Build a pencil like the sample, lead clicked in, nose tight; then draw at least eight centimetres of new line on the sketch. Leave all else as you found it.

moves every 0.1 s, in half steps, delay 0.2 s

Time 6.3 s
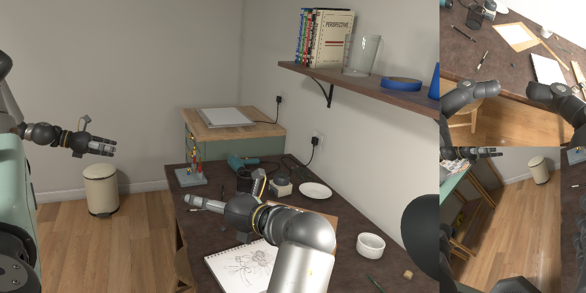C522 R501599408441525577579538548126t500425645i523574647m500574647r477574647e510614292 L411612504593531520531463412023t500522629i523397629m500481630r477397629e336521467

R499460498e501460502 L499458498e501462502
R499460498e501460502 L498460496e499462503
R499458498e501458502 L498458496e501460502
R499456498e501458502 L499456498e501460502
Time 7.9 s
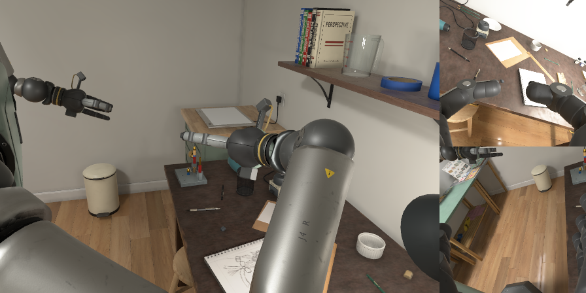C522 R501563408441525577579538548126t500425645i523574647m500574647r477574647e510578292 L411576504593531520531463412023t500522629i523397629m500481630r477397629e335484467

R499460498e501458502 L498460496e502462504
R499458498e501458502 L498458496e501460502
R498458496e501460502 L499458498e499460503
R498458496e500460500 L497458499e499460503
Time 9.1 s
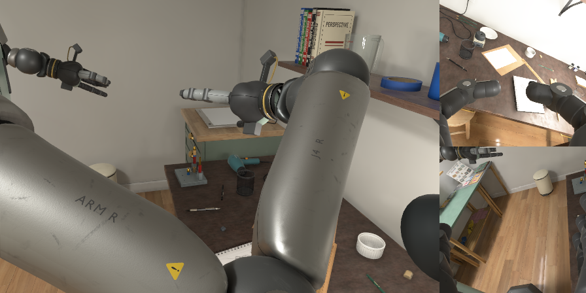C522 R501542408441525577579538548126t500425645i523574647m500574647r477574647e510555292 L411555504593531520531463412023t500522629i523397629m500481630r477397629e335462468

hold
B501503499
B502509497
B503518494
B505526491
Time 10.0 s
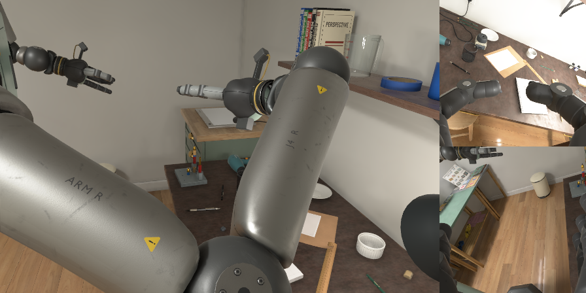C522 R499542416444525579580538546126t500425645i523574647m500574647r477574647e504555299 L412555516594531517528463411023t500522629i523397629m500481630r477397629e335462480

B512555480
B512558479
B513561478
R496498502 B513562478
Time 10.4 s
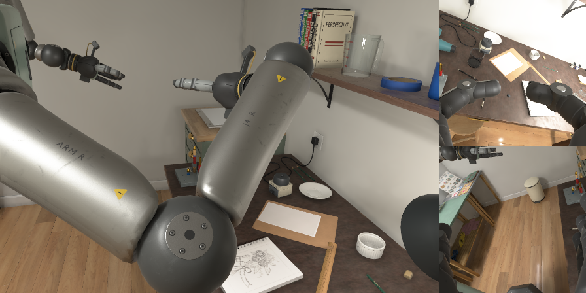C522 R495542432448525582583538541126t500425645i523574647m500574647r477574647e494555314 L414555537594531511523463410023t500522629i523397629m500481630r477397629e335462504

B514564477
B513563477
B513562478
B513561478
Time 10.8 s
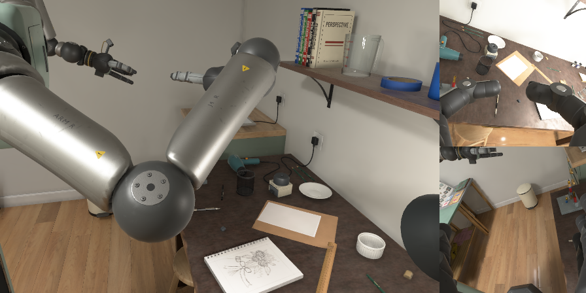C522 R491542452454525585586538535126t500425645i523574647m500574647r477574647e482555334 L417555562595531505517463409023t500522629i523397629m500481630r477397629e336462534

B513558479
B511554480
B510548483
B509543485
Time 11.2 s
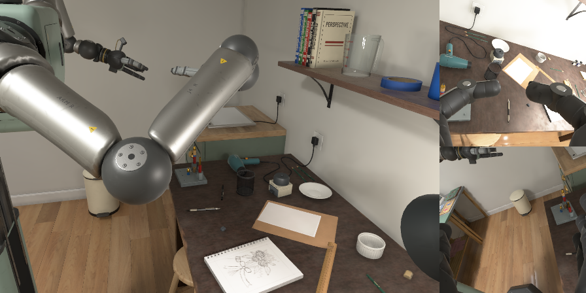C522 R488542471460525588588538529126t500425645i523574647m500574647r477574647e472555353 L422555585595531498510463408023t500522629i523397629m500481630r477397629e340462563

B508536487
B506528489
B504522492
B503515495
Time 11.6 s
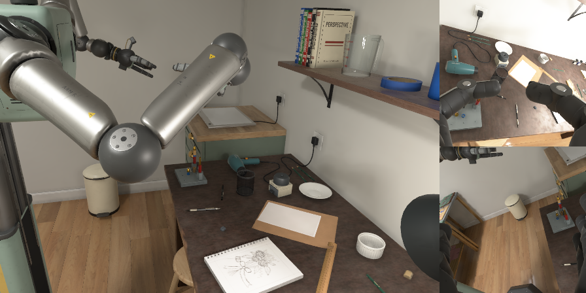C522 R488542484464525590589538525126t500425645i523574647m500574647r477574647e465555368 L427555601595531494506463407023t500522629i523397629m500481630r477397629e344462584

hold
hold
hold
hold
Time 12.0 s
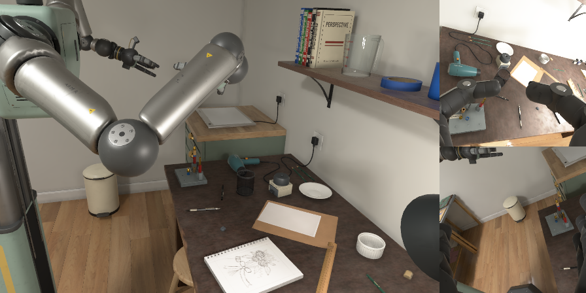C522 R488542487465525590589538524126t500425645i523574647m500574647r477574647e463555373 L428555606595531493505463407023t500522629i523397629m500481630r477397629e345462591

hold
L497500504
hold
hold
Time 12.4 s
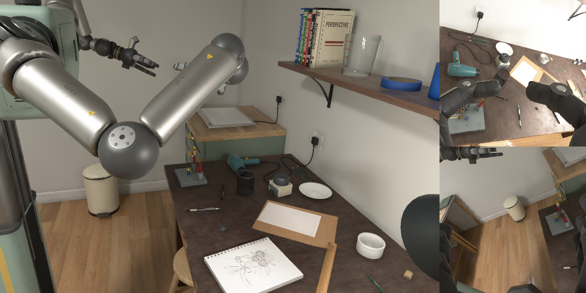C522 R488542486465525590589538524126t500425645i523574647m500574647r477574647e463555373 L428555604595531493505463407023t500522629i523397629m500481630r477397629e345462591

hold
hold
hold
L499500498498500501500
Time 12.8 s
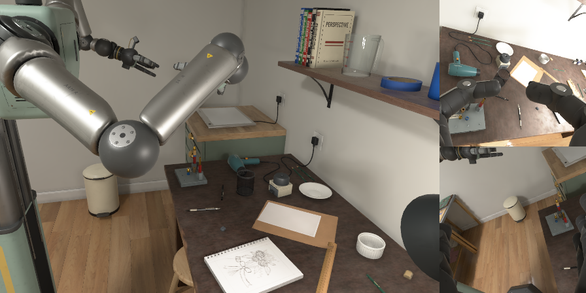C522 R488542487465525590589538524126t500425645i523574647m500574647r477574647e463555373 L428555605595531493505463407023t500522629i523397629m500481630r477397629e345462591

L501504497494500501500
L503508496491498500500
L506512495487496502500
L509516491482496504500
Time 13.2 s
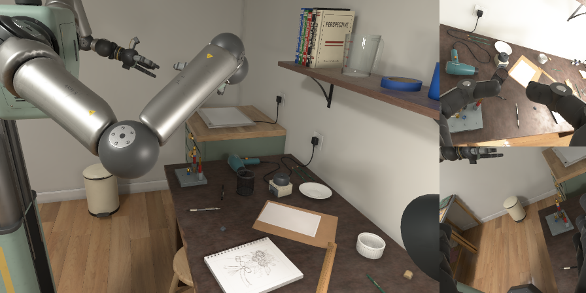C522 R488542487465525590589538524126t500425645i523574647m500574647r477574647e463555373 L429556605595531492506460408023t500522629i523397629m500481630r477397629e345463592

L510520489478496504500
L513524490473496504500
L516528488469494506500
L518532487465492506500
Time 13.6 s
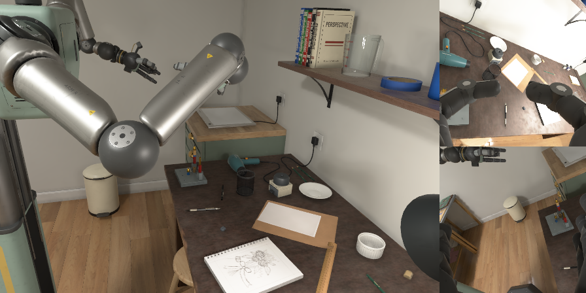C522 R488542487465525590589538524126t500425645i523574647m500574647r477574647e463555373 L431560603594532491510447416023t500522629i523397629m500481630r477397629e346465594

L521534483461492507500
L522536481458492509500
L523538478453490509500
L526540476451488510500e512542530
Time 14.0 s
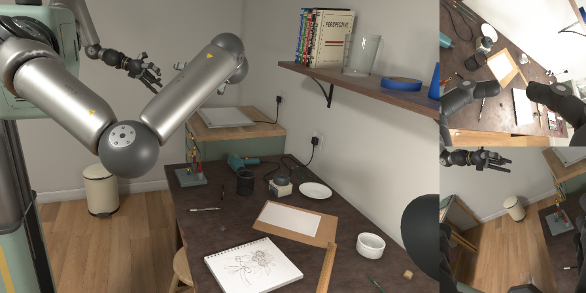C522 R488542487465525590589538524126t500425645i523574647m500574647r477574647e463555373 L436568600593534487517427434023t500522629i523397629m500481630r477397629e346472599

L528540476450486511500e514544529
L529542473446486512500e508550527
L530542470444486513500e506554526
L532542469442484512500e506558526
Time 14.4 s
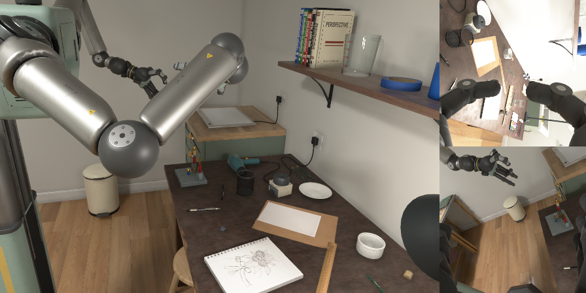C522 R488542487465525590589538524126t500425645i523574647m500574647r477574647e463555373 L443577595592535482528409469023t500522629i523397629m500481630r477397629e348481606

L533542467438480514500e505562524
L535540466436480515500e504564522
L537536467436480515500e501568520
L537536467435478517500e503568516
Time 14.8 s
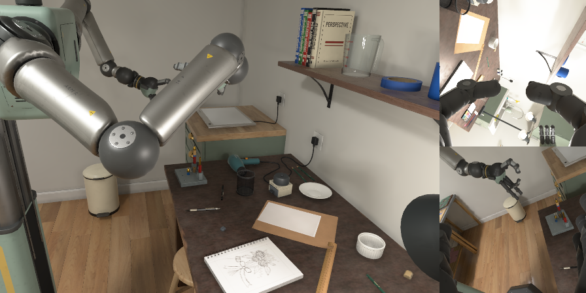C522 R488542487465525590589538524126t500425645i523574647m500574647r477574647e463555373 L450587588591535479538409517023t500522629i523397629m500481630r477397629e349494611

L536534465431476517500e504570514
L536534468429474518500
L536530469431474517500
L537528471429474518500
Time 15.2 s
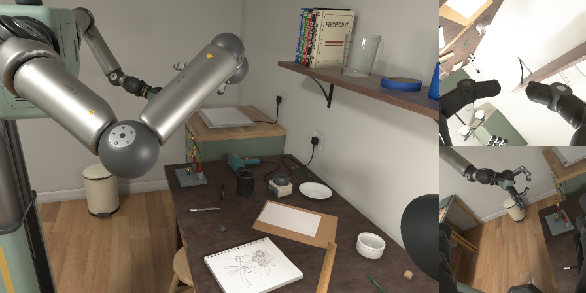C522 R488542487465525590589538524126t500425645i523574647m500574647r477574647e463555373 L459596581591534477541436565023t500522629i523397629m500481630r477397629e350509615

L536526474426472517500
L535522477426470517500
L533524480426468517500e493580490
L531522485426466517500e490584483
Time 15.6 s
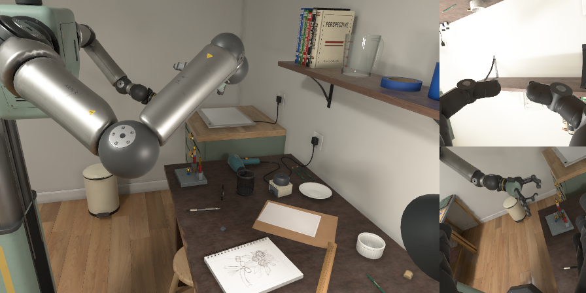C522 R488542487465525590589538524126t500425645i523574647m500574647r477574647e463555373 L468602576591534478528486595023t500522629i523397629m500481630r477397629e349526616

L527522487424466516500e488582479
L526516490425466514500e490582474
L523520493421464515500e486586467
L521520497420462514500e484584461
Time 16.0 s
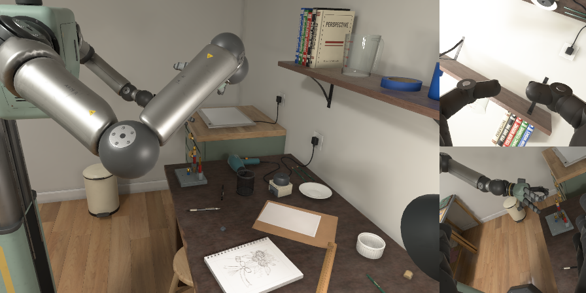C522 R488542487465525590589538524126t500425645i523574647m500574647r477574647e463555373 L475607573593533482502543590023t500522629i523397629m500481630r477397629e347543612

L514522502418460510500e482586453
L508524507420460509500e477582447
L502526513422460508500e475580439
L495530518423460506500e473574433
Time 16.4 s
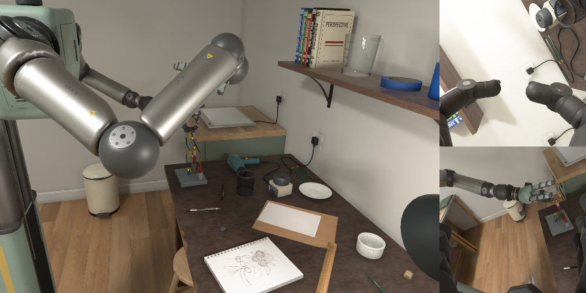C522 R488542487465525590589538524126t500425645i523574647m500574647r477574647e463555373 L479613573594533489475585546023t500522629i523397629m500481630r477397629e343562604

L486534522427460506500e473566433
L479538526427458506500e471560430
L473538528433458503500e473552429
L467542529436460504500e474544426
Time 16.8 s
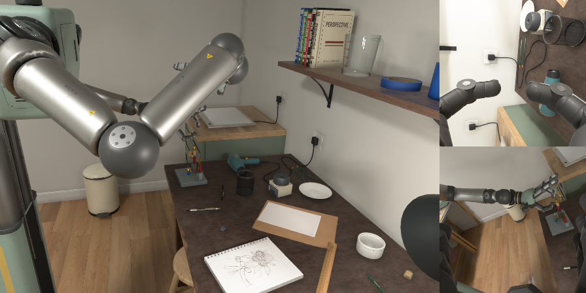C522 R488542487465525590589538524126t500425645i523574647m500574647r477574647e463555373 L478620578594535499465592483023t500522629i523397629m500481630r477397629e337578590

L463544529440462504500e475538430
L458546529444460502500e476532432
L453546527445460502500e476528432
L449546524450464502500e479522432
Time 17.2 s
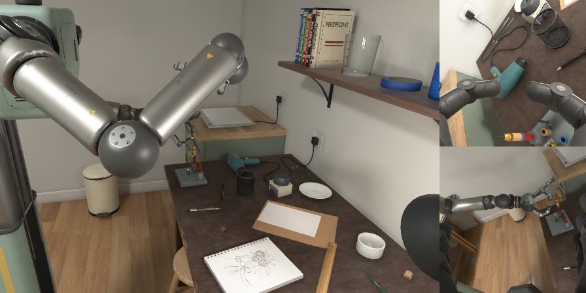C522 R488542487465525590589538524126t500425645i523574647m500574647r477574647e463555373 L471630585591540510477570432023t500522629i523397629m500481630r477397629e330587574

L446546521453464503500e481518436
L447544519456466501500e483514442
L448542516461468501500e486512447
L451538512465470501500e488508451
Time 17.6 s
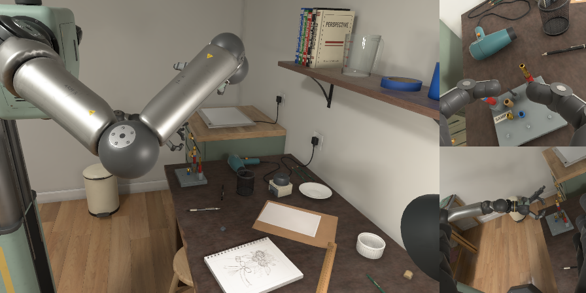C522 R488542487465525590589538524126t500425645i523574647m500574647r477574647e463555373 L460640590586547519499538408023t500522629i523397629m500481630r477397629e325592560

L453534509471474500500e490506456
L457530507474476501500e491504462
L462526505479480501500e493504468
L469520504483484501500e496502473
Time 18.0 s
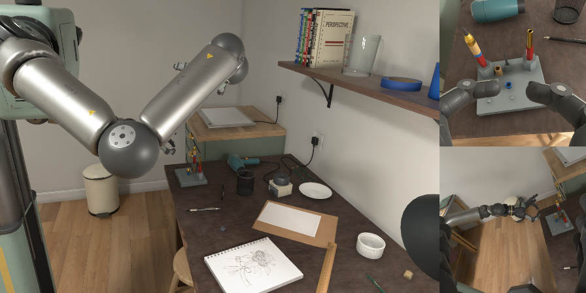C522 R488542486465525590589538524126t500425645i523574647m500574647r477574647e463555373 L449649593581553524520514403023t500522629i523397629m500481630r477397629e321594548

L475516503487488500500
L479512503489490501500
L487508500494494501500
hold
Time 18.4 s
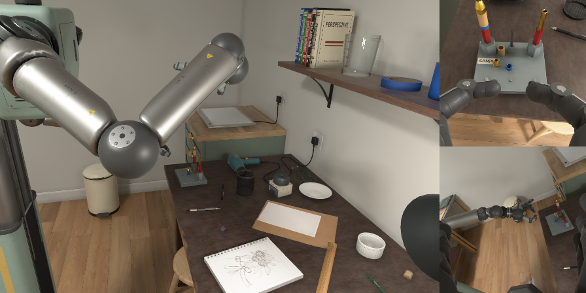C522 R488542486465525590589538524126t500425645i523574647m500574647r477574647e463555373 L443654594578557526531502405023t500522629i523397629m500481630r477397629e320594542

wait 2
Lt500496504i500507506m500501503r500507506
Lt500479509i500529519m500499514r500529519
Lt500461509i500557527m500503522r500557527
Lt500448500i500577521m500510519r500577521
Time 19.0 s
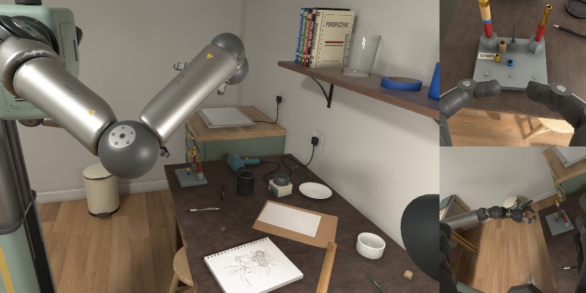C522 R488542486465525590589538524126t500425645i523574647m500574647r477574647e463555373 L442654594577558527532500405023t500521629i523398630m500481631r477398630e319594541

Lt500454492i500568510m500511511r500568510
Lt500467488
Lt500477486i500521498m500518498r500521498
Lt500489492i500509498m500514498r500509498
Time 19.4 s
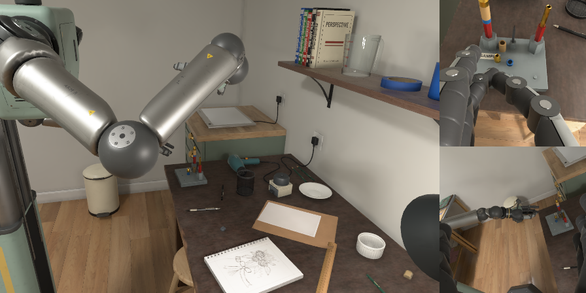C522 R488542486465525590589538524126t500425645i523574647m500574647r477574647e463555373 L442654594577558527532500405000t500484643i523469658m500475656r477469658e319594541

Lt500497495i500508489m500524488r500508489
Lt500513502i500509472m500528471r500509472
Lt500518501i500497458m500518456r500497458
Lt500519501i500491464m500514462r500491464
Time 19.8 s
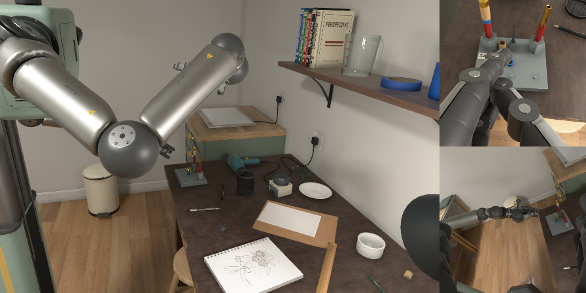C522 R488542486465525590589538524126t500425645i523574647m500574647r477574647e463555373 L442654594577557527532500405000t500479642i523493654m500470656r477493654e319594541

Li500489480m500517469r500489480
Lt500507500m500505487
Lt500507501i500497498m500500497r500497498
Lm500500496
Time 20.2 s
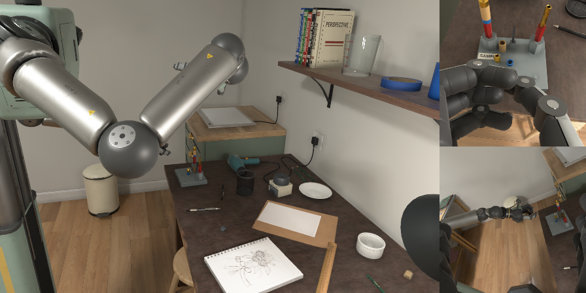C522 R488542486465525590589538524126t500425645i523574647m500574647r477574647e463555373 L442654594577557527532500405000t500495643i523492611m500486617r477492611e319594541

L501504502500498500500t500504502i500499499r500499499
L507510501501496502500t500502502m500501496
L519524502504490503500t500499501
L529538506506486504500t500499501m500501498
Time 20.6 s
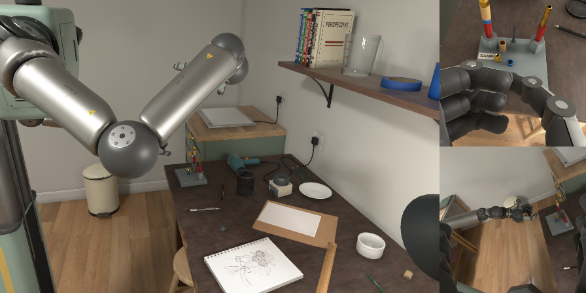C522 R488542486465525590589538524126t500425645i523574647m500574647r477574647e463555373 L442655594577558527533500406000t500501643i523489609m500487611r477489609e320594541

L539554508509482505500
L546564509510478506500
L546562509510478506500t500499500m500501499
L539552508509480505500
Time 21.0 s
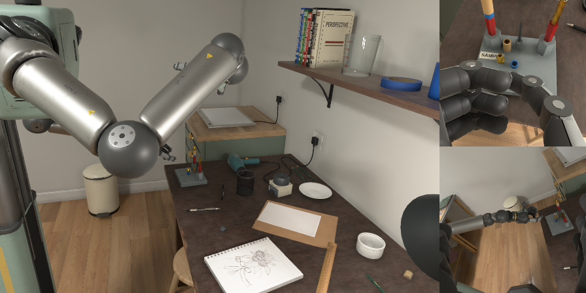C522 R488542486465525590589538524126t500425645i523574647m500574647r477574647e463555373 L448663595573558537542505409000t500501645i523489608m500488609r477489608e330600536

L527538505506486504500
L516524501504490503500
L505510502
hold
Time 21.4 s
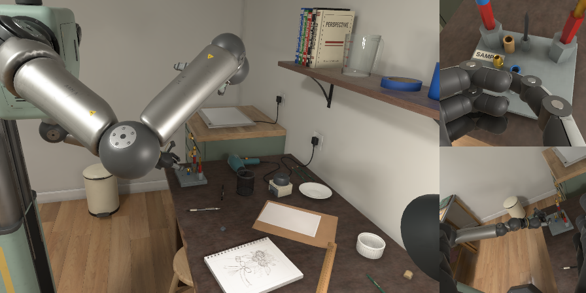C522 R488542486465525590589538524126t500425645i523574647m500574647r477574647e463555373 L457675597564558550553512416000t500500645i523489608m500488608r477489608e346606531

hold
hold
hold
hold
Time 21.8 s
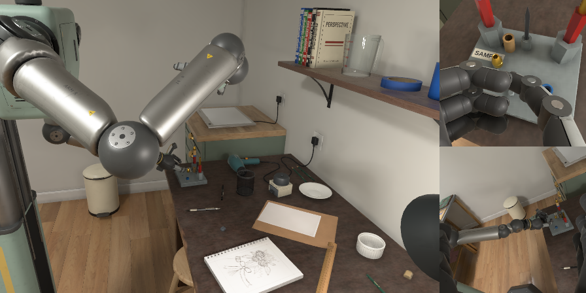C522 R488542486465525590589538524126t500425645i523574647m500574647r477574647e463555373 L458677597563558552555513418000t500500645i523489608m500488608r477489608e348606530

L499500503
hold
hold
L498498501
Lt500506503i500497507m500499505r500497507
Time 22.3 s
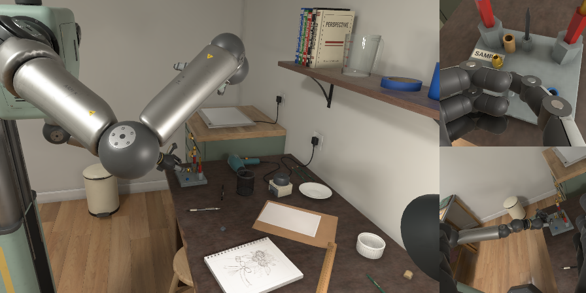C522 R488542486465525590589538524126t500425645i523574647m500574647r477574647e463555373 L458677598563558552555513418000t500500645i523489608m500488608r477489608e348606530

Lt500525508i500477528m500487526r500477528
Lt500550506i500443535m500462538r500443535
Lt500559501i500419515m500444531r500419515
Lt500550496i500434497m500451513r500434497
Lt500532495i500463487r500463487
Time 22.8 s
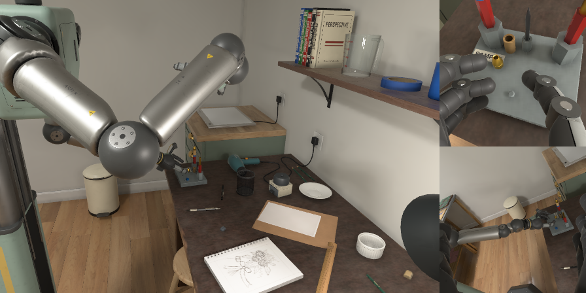C522 R488542486465525590589538524126t500425645i523574647m500574647r477574647e463555373 L458677598563558552555513418045t500528652i523454643m500466641r477454643e348606530

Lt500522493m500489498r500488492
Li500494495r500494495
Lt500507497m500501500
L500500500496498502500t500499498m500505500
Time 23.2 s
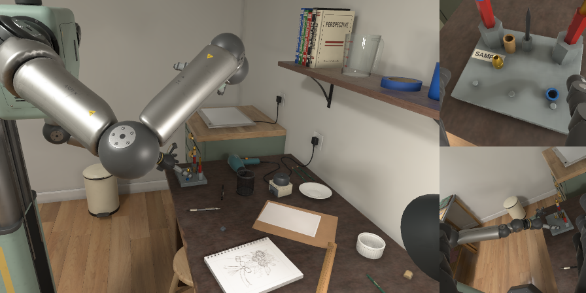C522 R488542486465525590589538524126t500425645i523574647m500574647r477574647e463555373 L458677598563558552555513418126t500570647i523403634m500427647r477403634e348606530

L501500497494496505500t500494499i500497497m500508500
L504500494485490511500t500491500m500510500
L506502490476486516500t500490500m500510500
L510502489470482521500t500490500m500511500
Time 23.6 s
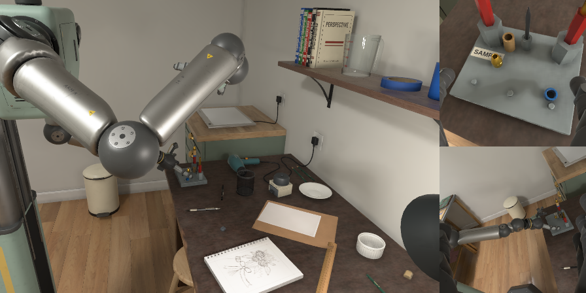C522 R488542486465525590589538524126t500425645i523574647m500574647r477574647e463555373 L459677597560562551557512419118t500570645i523399630m500434647r477398630e349607530

L512502488465478523500m500511500
L514502487461478525500t500494500m500511500e571506509
L513504485462478527500t500494499m500511499
L511504486462478527500t500493500m500512495
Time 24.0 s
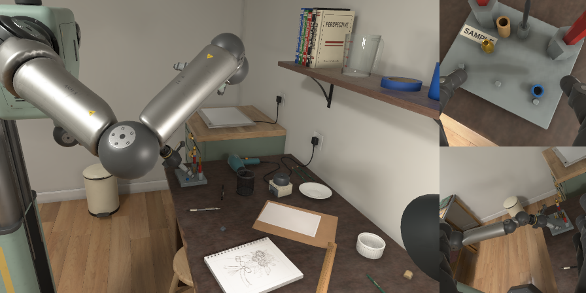C522 R488542486465525590589538524126t500425645i523574647m500574647r477574647e463555373 L461678594542581541567503426095t500559646i523400632m500447647r477398630e359608528

L513502485461478525500t500492499m500512490
L511500486465480523500t500491500m500511487
L510500489470482521500t500491498m500510489
L507500492477486517500t500491495m500510493
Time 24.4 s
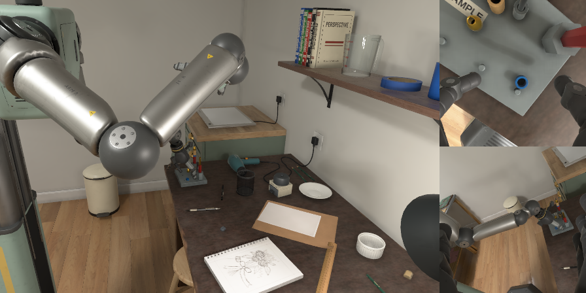C522 R488542486465525590589538524126t500425645i523574647m500574647r477574647e463555373 L464679591519596521578497438072t500552645i523400632m500462640r477398630e376608531

L504500494485490511500t500491491m500510497
L498500496492494506500t500491489m500509499
L497500499t500490488
L498498501t500490492m500505500
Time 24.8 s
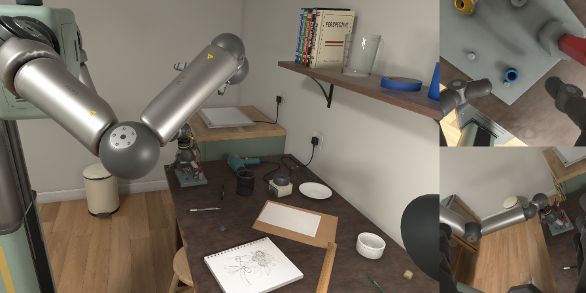C522 R488542486465525590589538524126t500425645i523574647m500574647r477574647e463555373 L465680589507599507584498446049t500541639i523400632m500474631r477398630e387606537

Lt500491495
Lt500493499
Lt500494500
Lt500493501
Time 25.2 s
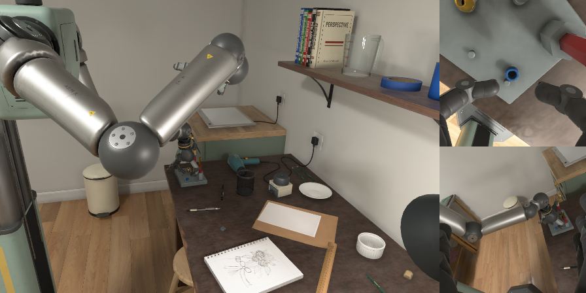C522 R488542486465525590589538524126t500425645i523574647m500574647r477574647e463555373 L465680589506600506585498447032t500529629i523400632m500480631r477398630e388605537

L498500501t500497499i500497498m500505498
L498504501t500501500i500497497m500500499
L498506501t500498500m500499500
L498508501t500497499i500499499m500503499
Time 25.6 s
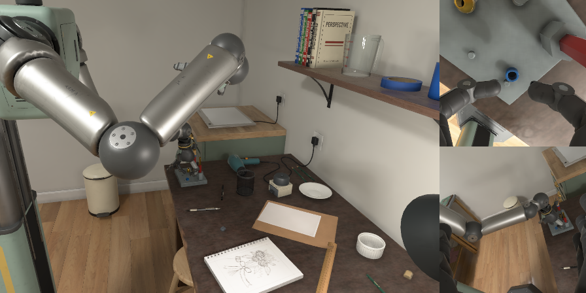C522 R488542486465525590589538524126t500425645i523574647m500574647r477574647e463555373 L465680589506600507585498447024t500524629i523399631m500482630r477398630e388605537

L498508501t500499500i500499499m500499501
L498508501t500498500
L498510501
L498510501499502498500
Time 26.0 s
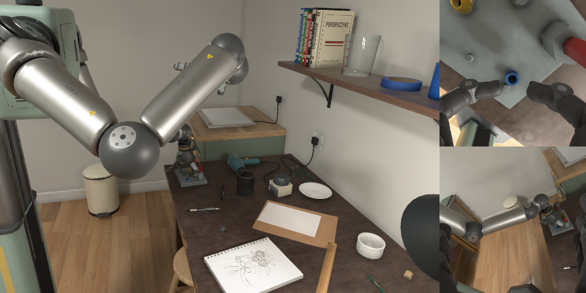C522 R488542486465525590589538524126t500425645i523574647m500574647r477574647e463555373 L465682589507600507585498447022t500522629i523398629m500482630r477398630e389605537

L498508501
L497508499
L497510499
L497510499
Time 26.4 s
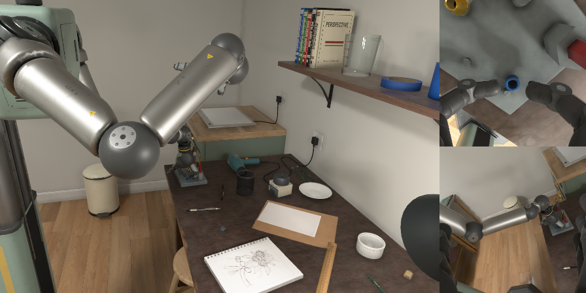C522 R488542486465525590589538524126t500425645i523574647m500574647r477574647e463555373 L465684589507600506584497446023t500521629i523398629m500481631r477398630e389605536

L498508501
L498508501
L497508499
L498498501
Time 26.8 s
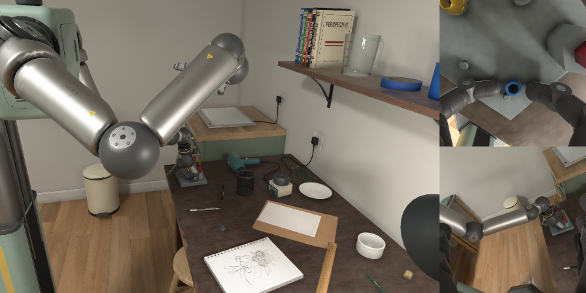C522 R488542486465525590589538524126t500425645i523574647m500574647r477574647e463555373 L465687589507600506584497446023t500521629i523398629m500481631r477398630e390605536

hold
L498498501
hold
hold
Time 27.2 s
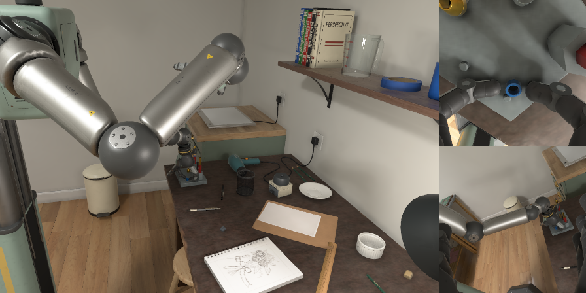C522 R488542486465525590589538524126t500425645i523574647m500574647r477574647e463555373 L465687589507600506584497446023t500521629i523398629m500481630r477398630e390605536

hold
Lt500499500m500501500
Lt500496500m500504500
Lt500495500m500505500
Lm500505500
Lt500496500m500505500
Lt500497500m500505500
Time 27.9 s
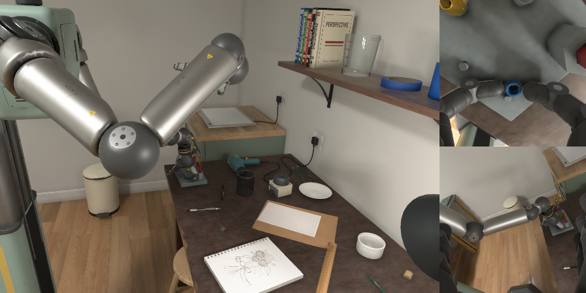C522 R488542486465525590589538524126t500425645i523574647m500574647r477574647e463555373 L465687589507600506584497446016t500518629i523398629m500484631r477398630e390605536

Lt500501500m500501500
L497502499t500501499i500502502m500502499r500501501
Li500504504r500502502
Lt500498499i500505504m500503499r500503503
